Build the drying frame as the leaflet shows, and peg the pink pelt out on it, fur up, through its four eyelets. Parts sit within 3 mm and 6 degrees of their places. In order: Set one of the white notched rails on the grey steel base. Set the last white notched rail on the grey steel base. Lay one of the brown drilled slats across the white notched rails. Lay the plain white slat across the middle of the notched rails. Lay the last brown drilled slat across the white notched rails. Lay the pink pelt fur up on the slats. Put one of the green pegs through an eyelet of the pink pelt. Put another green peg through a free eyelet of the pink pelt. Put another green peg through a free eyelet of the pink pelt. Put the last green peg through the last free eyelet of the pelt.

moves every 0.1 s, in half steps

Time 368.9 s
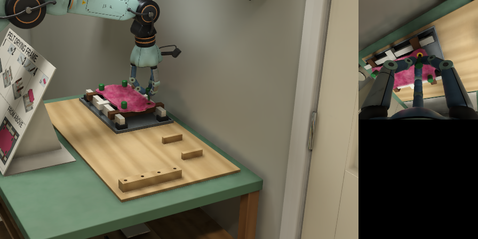C523 R482657673505599511458513410012t500487646i513508646m488507646e406584620

R499506502494500498500
R501508503494502498500
R499508502493502500500
R499510502496500499500
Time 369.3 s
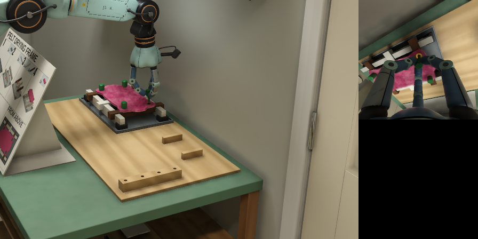C523 R482659673506600506457508410012t500487646i513508646m488507646e406588622

R499510502
R500508500498500499500
R500508500
hold
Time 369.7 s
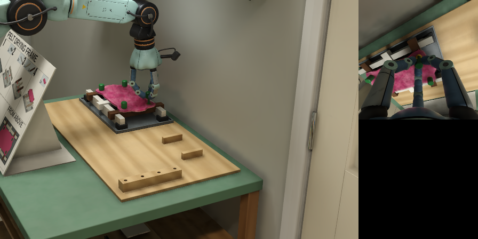C523 R482661673507600505457508410012t500487646i513508646m488507646e406589623

R500502500
hold
R500504500
R500506500i490493494m509494495
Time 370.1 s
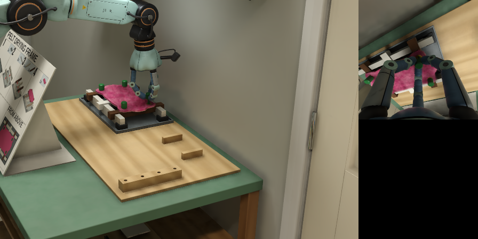C523 R482662673507600505457508410012t500487646i513508646m488507646e406589623

R500508500
hold
hold
hold
R500504500
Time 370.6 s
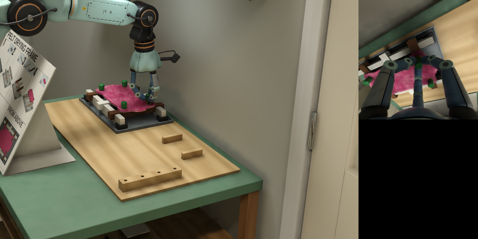C523 R482662673507600505457508410012t500487646i513508646m488507646e406589623

R500508500
R500510500
R500510500
R500510500
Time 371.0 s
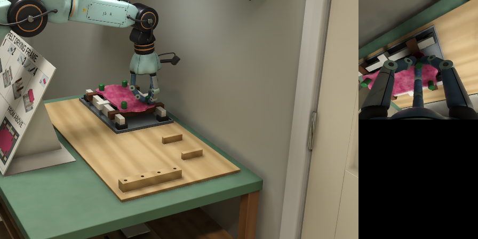C523 R482664673507600505457508410012t500487646i513507646m488507646e406590623

R502508501
hold
R500504500
hold
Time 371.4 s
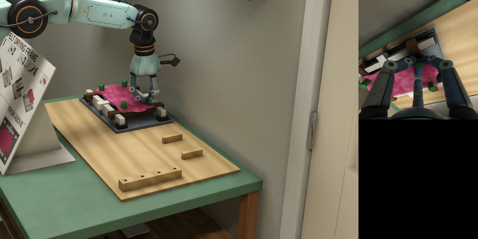C523 R482665673507600505457508410012t500487647i513507646m488507646e406590623

hold
Rt500507497i492495496m507496497
Rt500502499i497498499m502499499
Rt500499500i501501500m499501500
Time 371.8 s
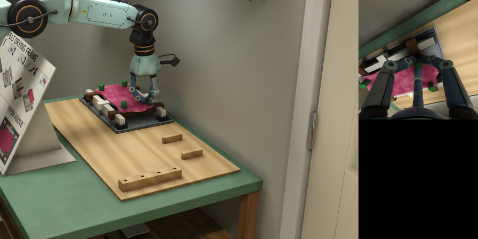C523 R482665673507600505457508410013t500486647i514507646m488507646e406590623

Rt500497500i503502500m497502500
Rt500495500i504503500m495503500
R500502500t500482499i515509500m484510501
Rt500476499i526515499m473516500
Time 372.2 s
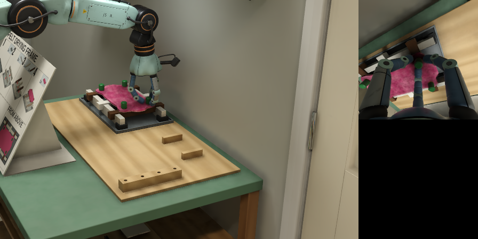C523 R482665673507600505457508410032t500474647i522512646m481511645e406590623

Rt500481500i521513500m471517500
Ri509506500m474515499
Ri500500501m481511499
R500504500m487507500
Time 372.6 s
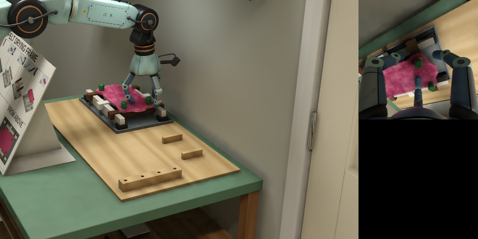C523 R482665673507600505457508410072t500460647i536521646m457525644e406590623

R500498500m492504501
R500490500500500500500m497502502
R502478501m501500503
R500462500m511494502
